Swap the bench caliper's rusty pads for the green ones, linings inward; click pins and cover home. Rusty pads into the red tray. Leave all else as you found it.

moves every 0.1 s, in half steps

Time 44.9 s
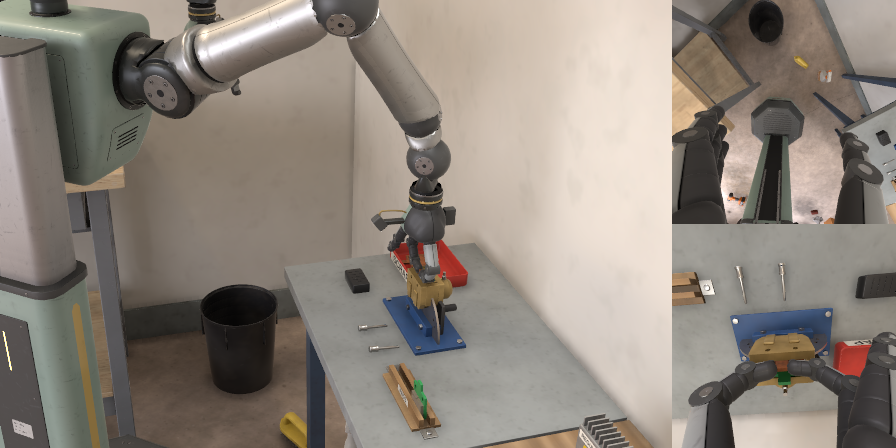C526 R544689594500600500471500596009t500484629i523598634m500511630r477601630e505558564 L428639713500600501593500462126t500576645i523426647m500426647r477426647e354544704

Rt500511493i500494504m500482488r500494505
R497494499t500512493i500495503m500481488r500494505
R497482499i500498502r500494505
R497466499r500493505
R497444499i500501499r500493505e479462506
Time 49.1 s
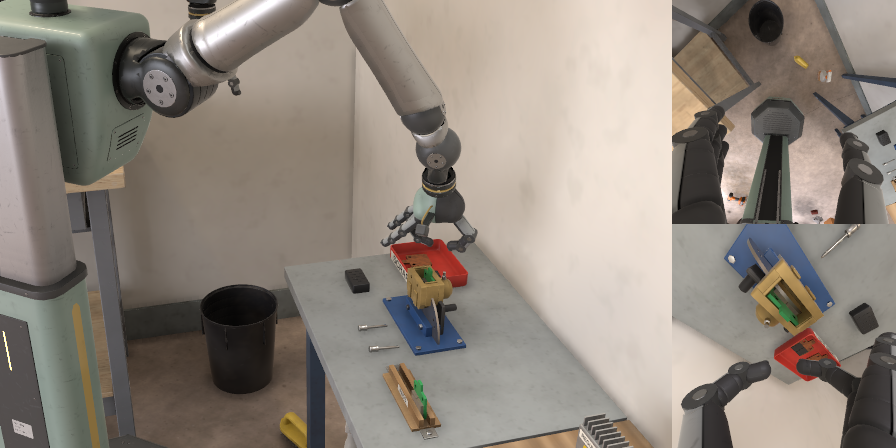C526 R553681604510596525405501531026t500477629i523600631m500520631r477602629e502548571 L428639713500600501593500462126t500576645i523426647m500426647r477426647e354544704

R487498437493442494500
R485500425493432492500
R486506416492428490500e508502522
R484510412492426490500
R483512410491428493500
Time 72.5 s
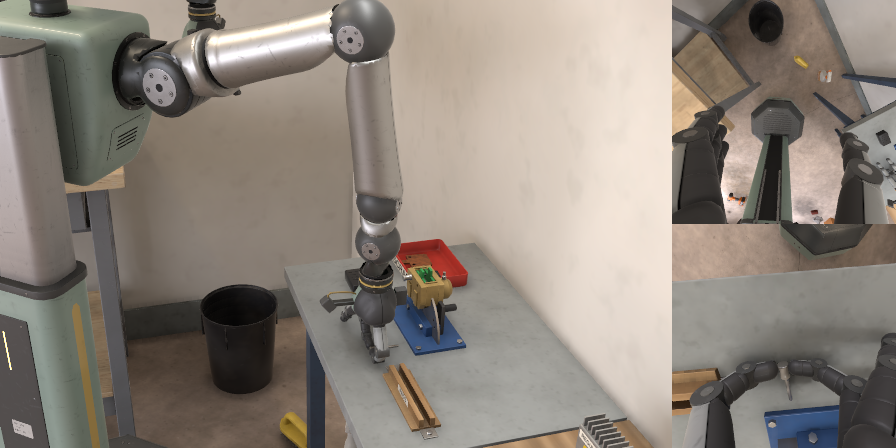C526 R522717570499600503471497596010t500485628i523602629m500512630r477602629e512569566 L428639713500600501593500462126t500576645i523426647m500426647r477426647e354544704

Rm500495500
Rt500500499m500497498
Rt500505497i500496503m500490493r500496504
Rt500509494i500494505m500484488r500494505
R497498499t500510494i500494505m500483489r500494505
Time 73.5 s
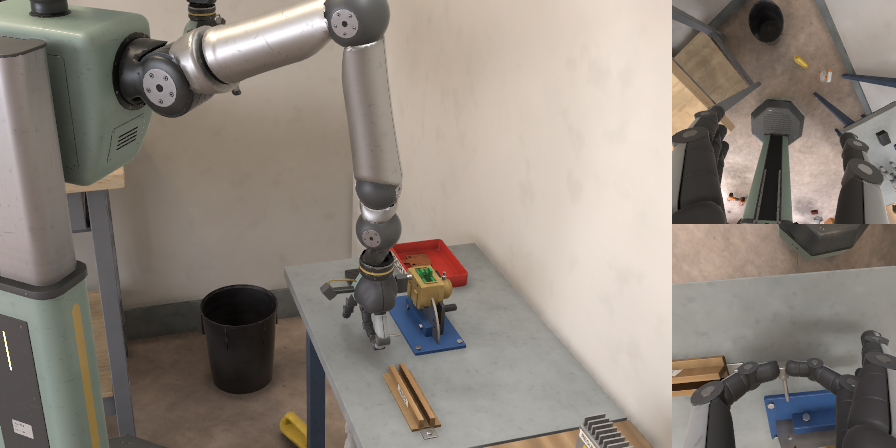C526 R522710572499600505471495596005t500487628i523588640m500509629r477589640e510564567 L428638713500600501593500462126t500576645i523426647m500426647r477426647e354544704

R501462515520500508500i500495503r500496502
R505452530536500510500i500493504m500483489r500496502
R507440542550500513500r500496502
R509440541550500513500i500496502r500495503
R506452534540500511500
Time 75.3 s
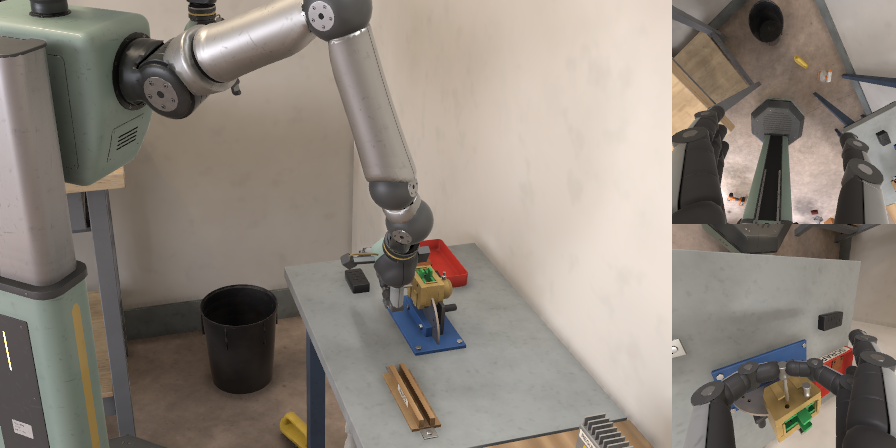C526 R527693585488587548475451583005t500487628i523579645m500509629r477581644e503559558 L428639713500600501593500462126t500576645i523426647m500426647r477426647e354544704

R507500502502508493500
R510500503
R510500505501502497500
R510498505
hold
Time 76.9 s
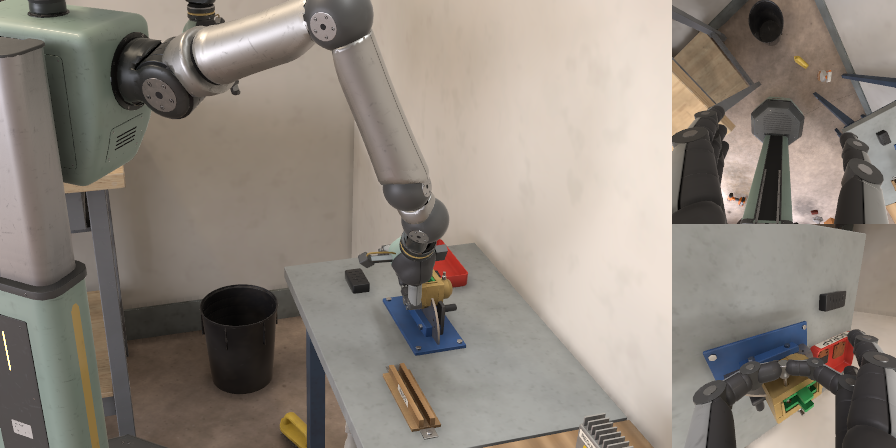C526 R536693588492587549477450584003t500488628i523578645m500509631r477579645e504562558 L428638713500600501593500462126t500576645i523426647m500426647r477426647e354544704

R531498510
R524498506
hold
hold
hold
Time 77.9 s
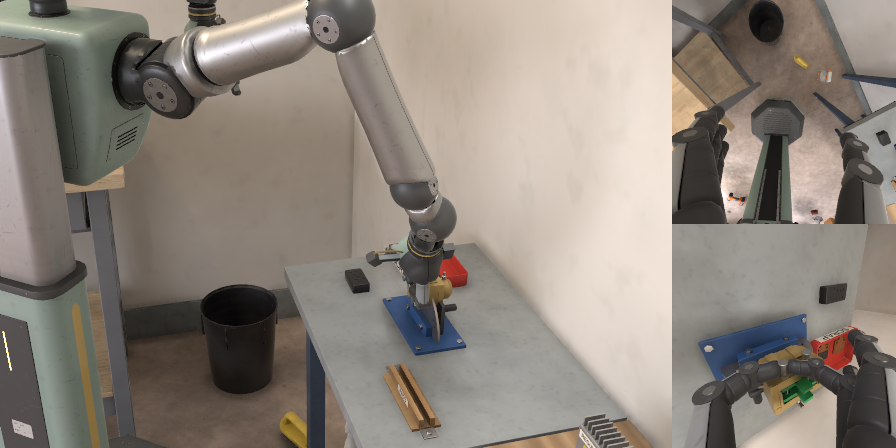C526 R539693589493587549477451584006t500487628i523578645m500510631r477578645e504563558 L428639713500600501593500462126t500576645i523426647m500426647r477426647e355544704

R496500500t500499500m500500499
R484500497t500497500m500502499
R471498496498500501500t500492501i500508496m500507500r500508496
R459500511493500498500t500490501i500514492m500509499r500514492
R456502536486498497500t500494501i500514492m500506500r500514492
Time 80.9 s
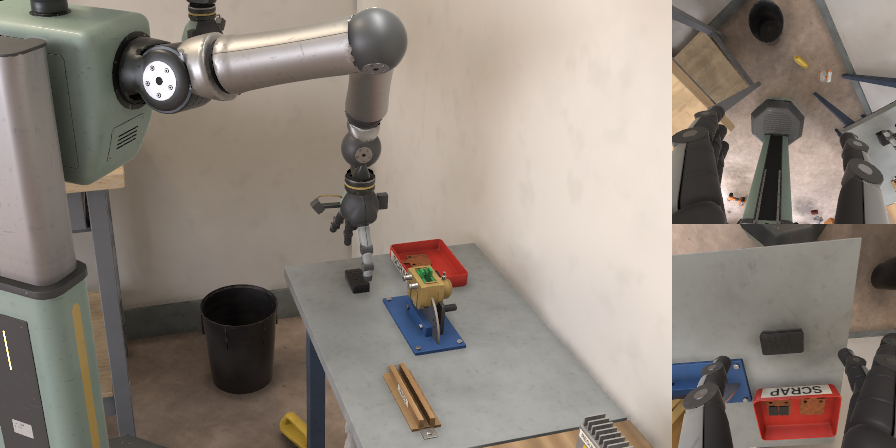C526 R515700630500600500471500596122t500429646i523603629m500569647r477602629e517576576 L428639713500600501593500462126t500576645i523426647m500426647r477426647e354544704

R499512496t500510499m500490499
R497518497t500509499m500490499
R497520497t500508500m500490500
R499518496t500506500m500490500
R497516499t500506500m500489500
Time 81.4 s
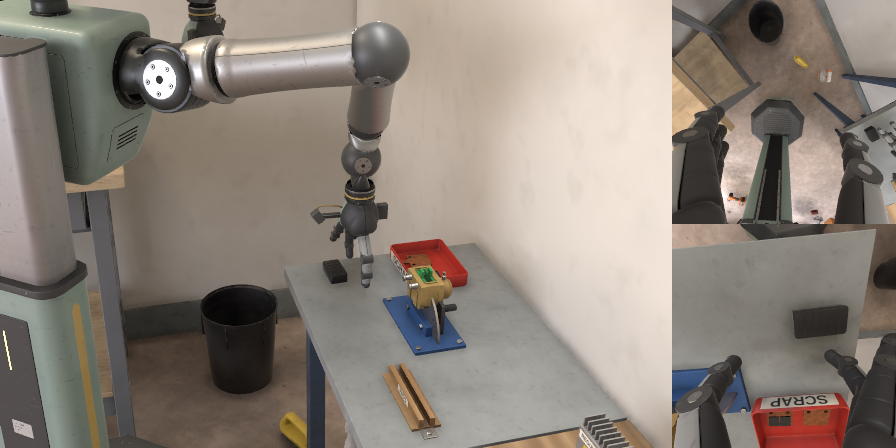C526 R515705629500600500471500596094t500441646i523603629m500553647r477602629e518581575 L428639713500600501593500462126t500576645i523426647m500426647r477426647e354544704

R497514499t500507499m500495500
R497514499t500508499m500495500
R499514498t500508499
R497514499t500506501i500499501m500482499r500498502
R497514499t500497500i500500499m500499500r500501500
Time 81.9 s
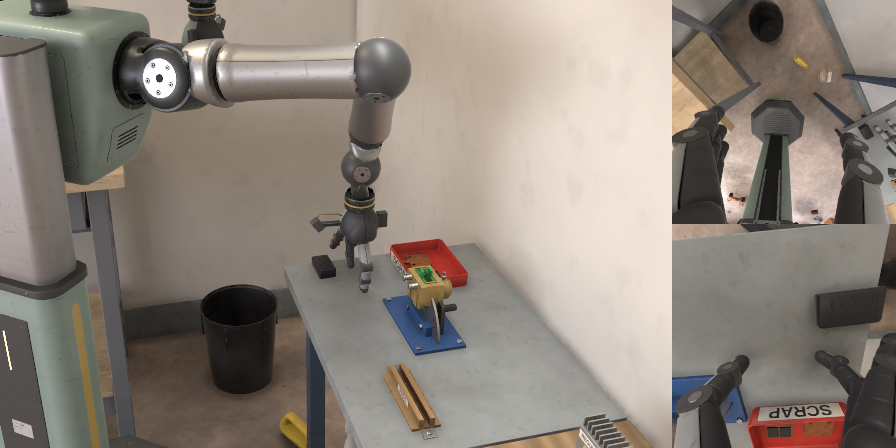C526 R515710629500600500471500596072t500450645i523602630m500540646r477602630e519587575 L428639713500600501593500462126t500576645i523426647m500426647r477426647e354544704

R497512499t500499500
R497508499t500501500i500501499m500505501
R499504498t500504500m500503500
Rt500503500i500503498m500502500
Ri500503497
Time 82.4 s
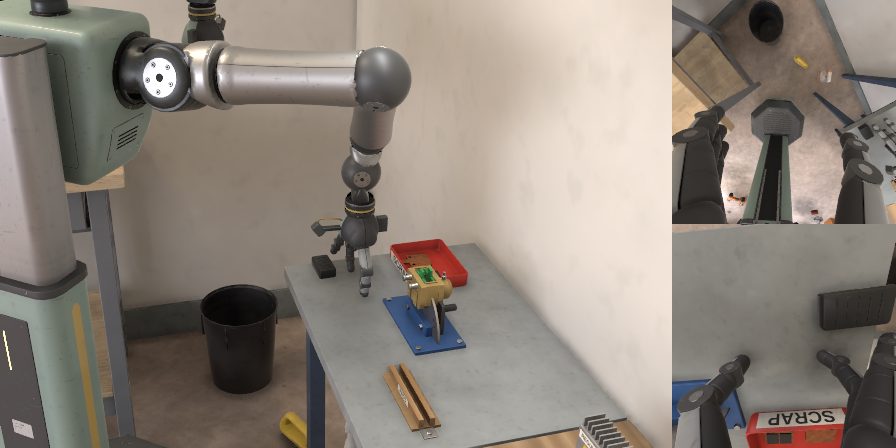C526 R515712629500600500471500596077t500451645i523601631m500546647r477602630e519590574 L428639713500600501593500462126t500576645i523426647m500426647r477426647e354544704

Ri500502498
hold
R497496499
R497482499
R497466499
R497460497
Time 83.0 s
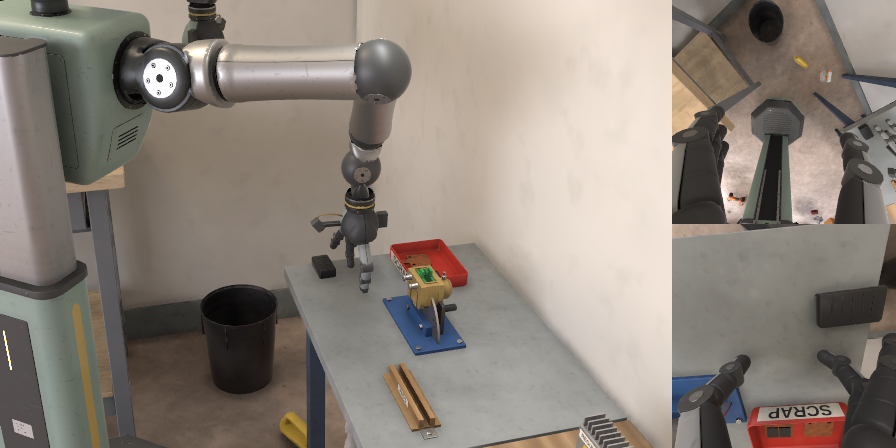C526 R515709629500600500471500596078t500451645i523603629m500546647r477602630e519586575 L428639713500600501593500462126t500576645i523426647m500426647r477426647e354544704

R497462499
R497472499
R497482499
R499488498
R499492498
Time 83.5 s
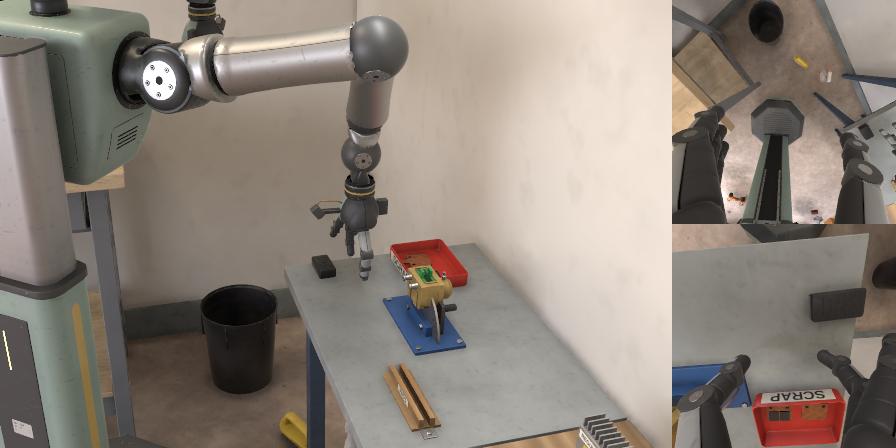C526 R515702629500600500471500596078t500451645i523603629m500546647r477602630e518578576 L428639713500600501593500462126t500576645i523426647m500426647r477426647e354544704

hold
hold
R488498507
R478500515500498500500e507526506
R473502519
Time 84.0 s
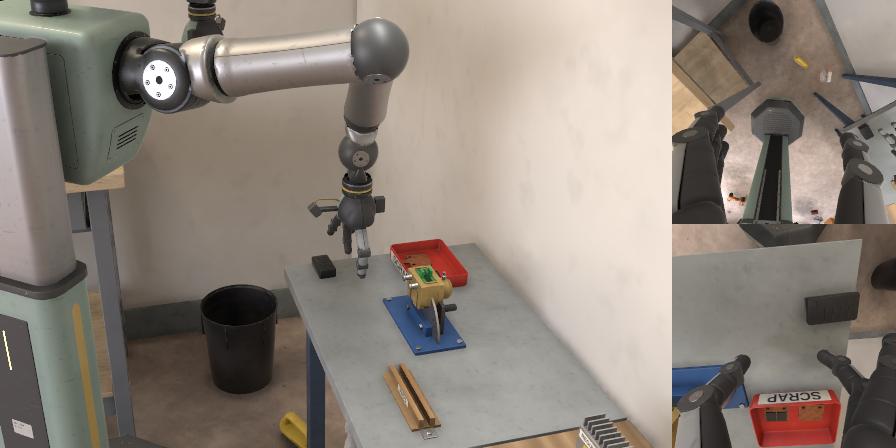C526 R513702630500600500471500596078t500451645i523603629m500546647r477602630e518580576 L428639713500600501593500462126t500576645i523426647m500426647r477426647e354544704

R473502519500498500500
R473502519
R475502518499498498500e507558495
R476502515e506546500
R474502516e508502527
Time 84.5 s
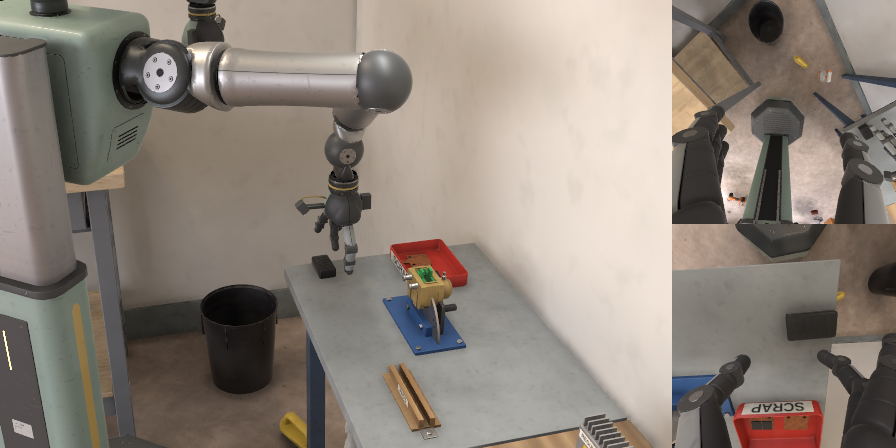C526 R506703636500600499469501595078t500451645i523603629m500546647r477602630e520593576 L428638713500600501593500462126t500576645i523426647m500426647r477426647e354544704

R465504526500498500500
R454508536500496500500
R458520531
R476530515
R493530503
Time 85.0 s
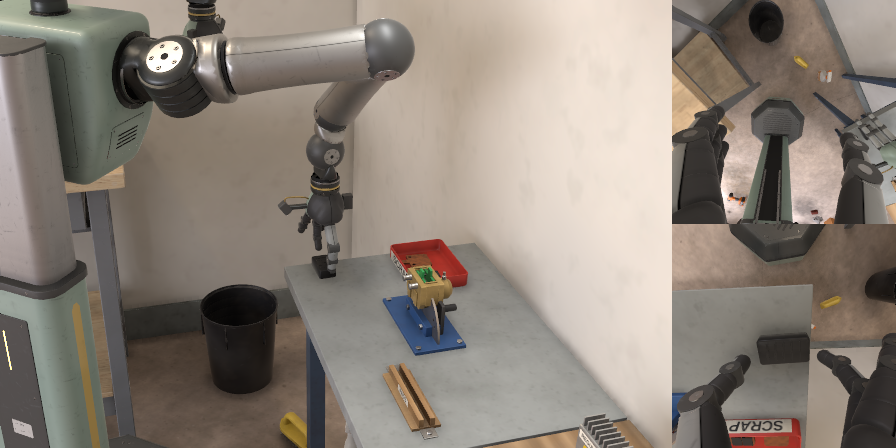C526 R497708644500600499467501594078t500451645i523603629m500546647r477602630e522585596 L428639713500600500593500462126t500576645i523426647m500426647r477426647e354544704

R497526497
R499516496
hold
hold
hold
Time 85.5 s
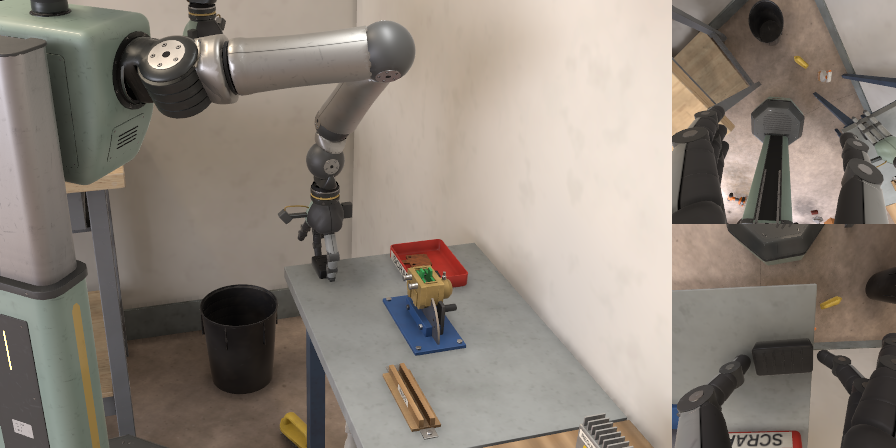C526 R497712644500600499467501594078t500451645i523603629m500546647r477602630e522586599 L428638713500600501593500462126t500576645i523426647m500426647r477426647e354544704

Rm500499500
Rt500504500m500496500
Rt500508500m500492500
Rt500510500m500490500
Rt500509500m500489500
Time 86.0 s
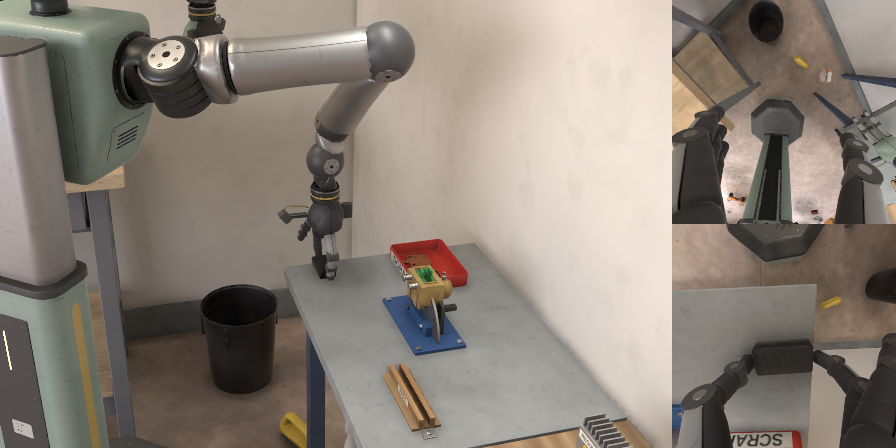C526 R497712644500600499467501594064t500458645i523603629m500539647r477602630e522586598 L428639713500600501593500462126t500576645i523426647m500426647r477426647e354544704

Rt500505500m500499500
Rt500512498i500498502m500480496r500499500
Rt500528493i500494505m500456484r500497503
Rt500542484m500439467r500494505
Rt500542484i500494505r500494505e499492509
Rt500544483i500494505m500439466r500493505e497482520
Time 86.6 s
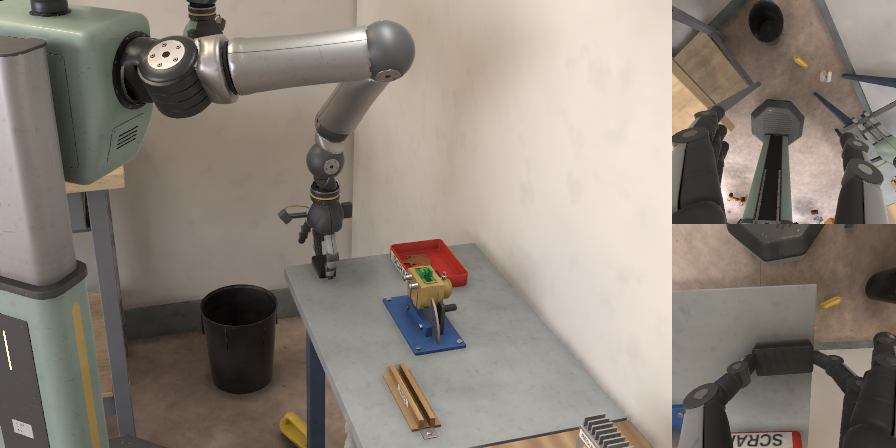C526 R497712644500600499467501594059t500461645i523597634m500537646r477596635e522585599 L428639713500600501593500462126t500576645i523426647m500426647r477426647e354544704

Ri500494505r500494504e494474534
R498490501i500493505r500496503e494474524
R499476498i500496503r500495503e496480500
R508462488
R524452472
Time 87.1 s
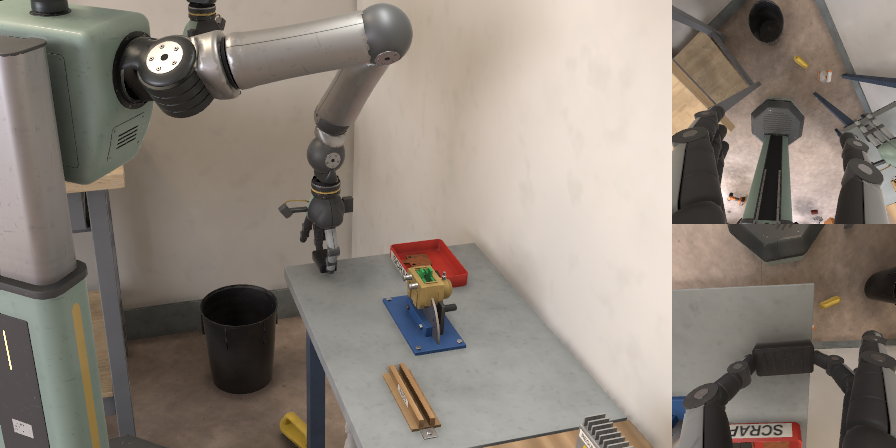C526 R498708643500600499467501594059t500461644i523590639m500537646r477587641e521579599 L428639713500600500593500462126t500576645i523426647m500426647r477426647e354544704

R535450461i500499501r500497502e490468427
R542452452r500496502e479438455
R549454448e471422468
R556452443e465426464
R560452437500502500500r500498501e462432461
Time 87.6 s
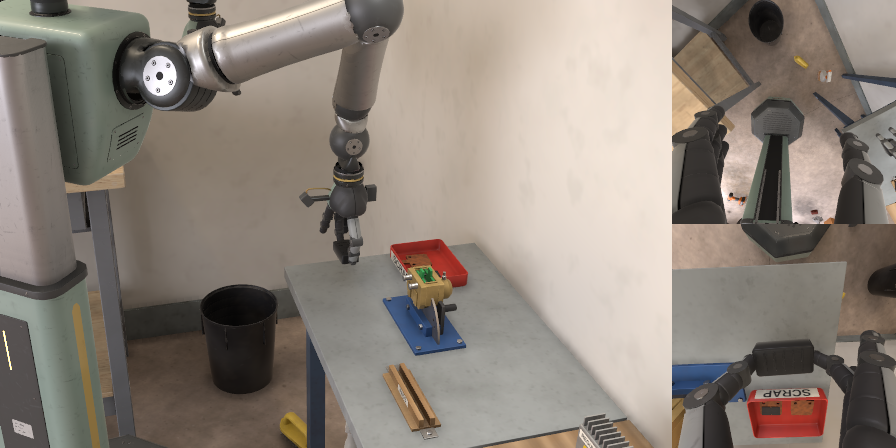C526 R511695630500600500468500595059t500461644i523589640m500537646r477582643e514564584 L428639713500600500593500462126t500576645i523426647m500426647r477426647e354544704

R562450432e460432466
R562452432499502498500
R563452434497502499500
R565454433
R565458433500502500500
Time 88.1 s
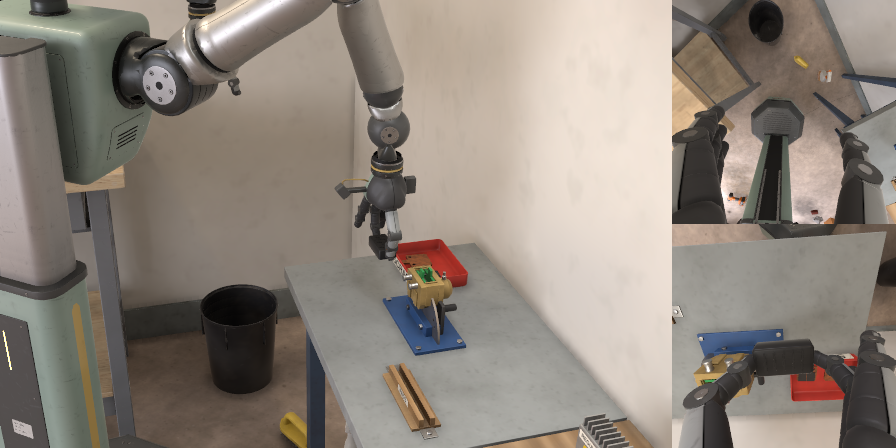C526 R529682612500600499469500595059t500461644i523589640m500537646r477581644e504548575 L428639713500600501593500462126t500576645i523426647m500426647r477426647e354544704

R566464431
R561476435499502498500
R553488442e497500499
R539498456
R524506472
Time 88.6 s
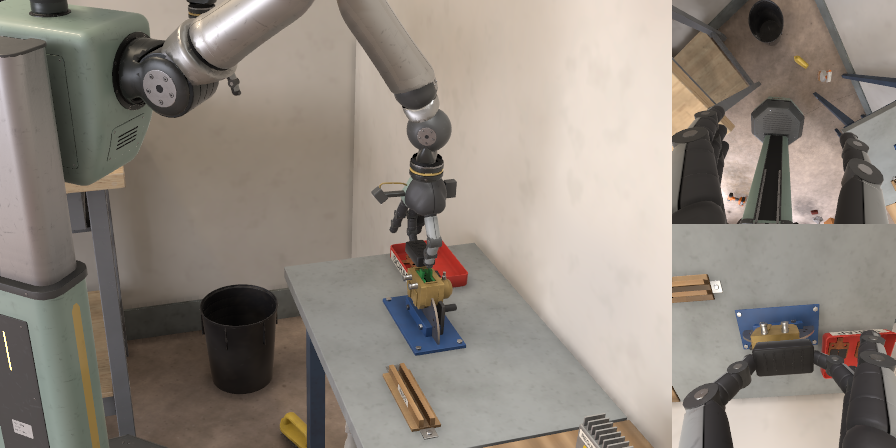C526 R544677596500600500471500596059t500461644i523589640m500537646r477581644e500546572 L428639713500600501593500462126t500576645i523426647m500426647r477426647e354544704

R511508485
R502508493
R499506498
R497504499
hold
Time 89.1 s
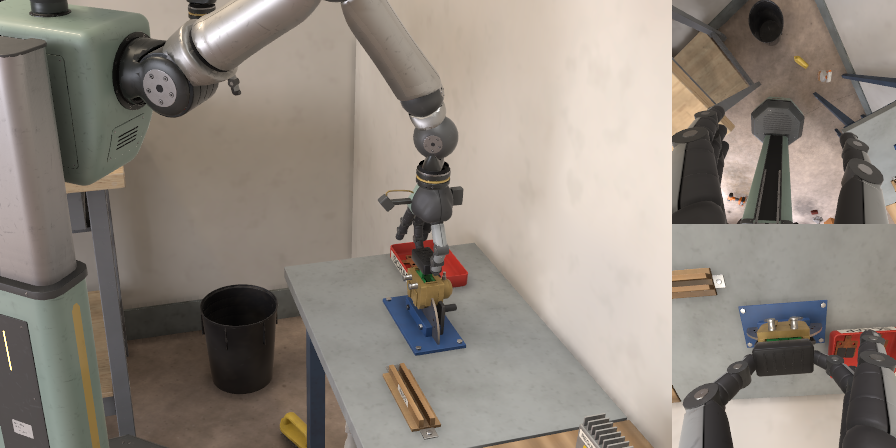C526 R546679594501600499471501596059t500461644i523589640m500537646r477581644e502548572 L428638713500600501593500462126t500576645i523426647m500426647r477426647e354544704

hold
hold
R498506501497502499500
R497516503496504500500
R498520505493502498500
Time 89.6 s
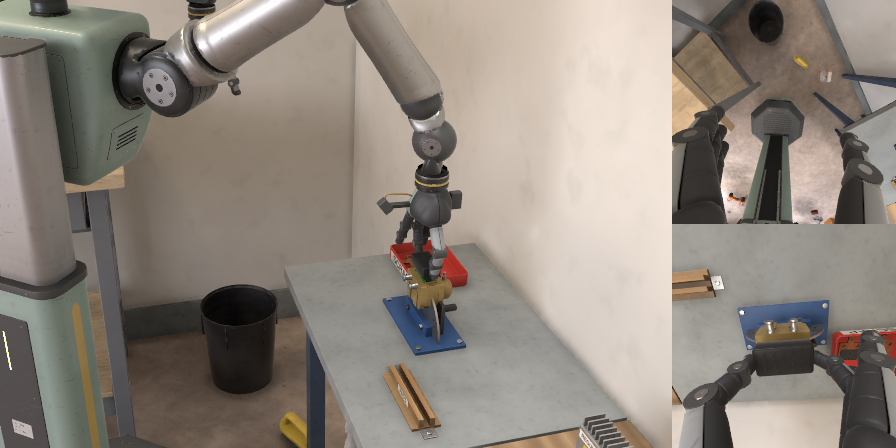C526 R546682595501600497472503596059t500461644i523589640m500537646r477581644e503549573 L428638713500600501593500462126t500576645i523426647m500426647r477426647e354544704

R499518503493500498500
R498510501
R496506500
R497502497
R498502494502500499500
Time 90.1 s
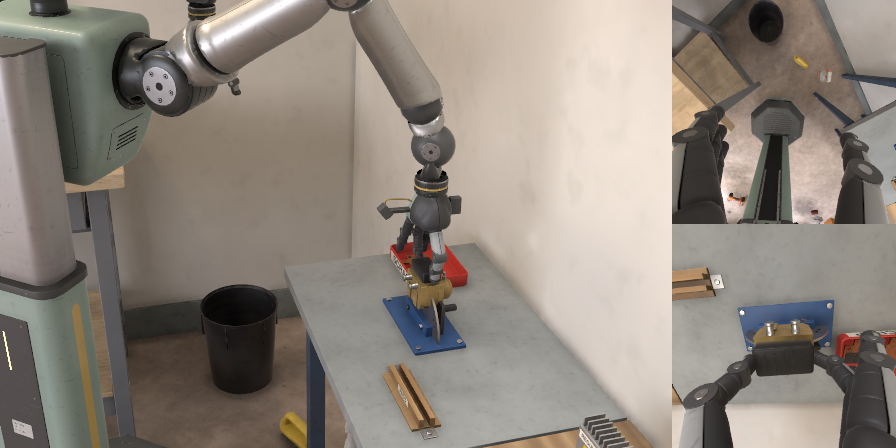C526 R547684595502600495472505596059t500461644i523589640m500537646r477581644e505551574 L428638713500600501593500462126t500576645i523426647m500426647r477426647e354544704

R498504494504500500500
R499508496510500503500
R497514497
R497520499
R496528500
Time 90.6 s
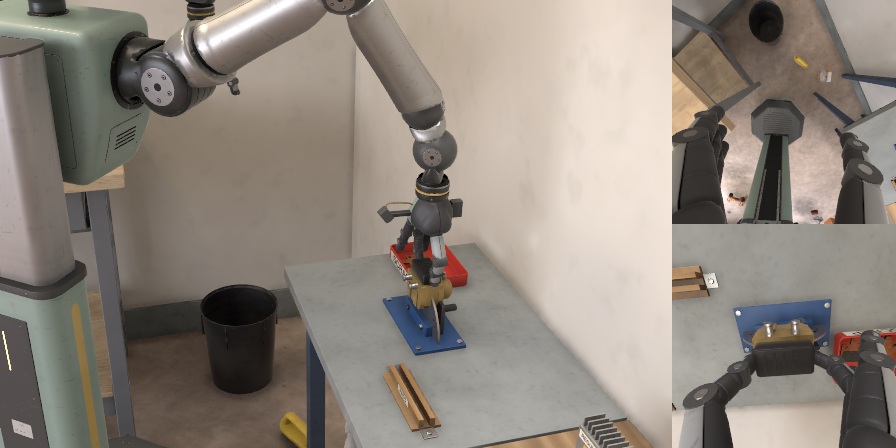C526 R547685594501600500472501596058t500462644i523589640m500538646r477581644e505552572 L428638713500600501593500462126t500576645i523426647m500426647r477426647e355544704

R496530500
R496530500
hold
hold
R497518497t500523495m500465490
R497506497t500500501m500499501
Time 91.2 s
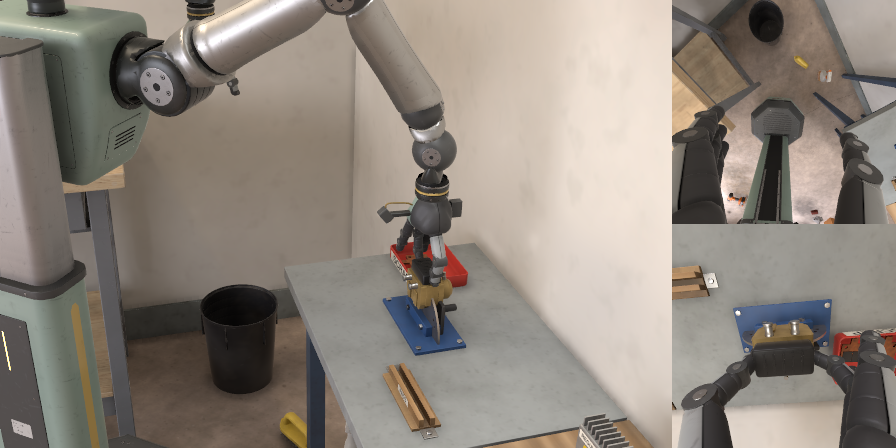C526 R547685595501600499472501596059t500461644i523589640m500537646r477581644e505553572 L427639713500600501593500462126t500576645i523426647m500426647r477426647e355544704

R497504499501500502500t500499500m500500501
R497502499
Rt500500499m500499500
Rt500499500m500499500
Rt500496500i500501499m500503500r500501499
